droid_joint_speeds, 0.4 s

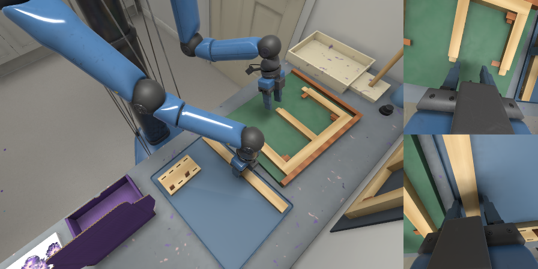R joints -29 37 45 0 -82 28, 565 58 25, 0 0 -100, 2 -100 0, 54. L joints 18 -2 116 7 -92 -17, 476 317 118, 38 -1 -93, 0 -100 1, 48. Torso joints 734. Base. Camera 699 -222 776, -40 31 -86, 66 75 -4

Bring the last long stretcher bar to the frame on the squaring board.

[0.00, 0.00, 0.00, 0.00, 0.00, 0.00, 0.94, 0.00, 0.00, 0.00, 0.00, 0.00, 0.00, 0.49, 0.000, 0.000, 0.000, 0.000]
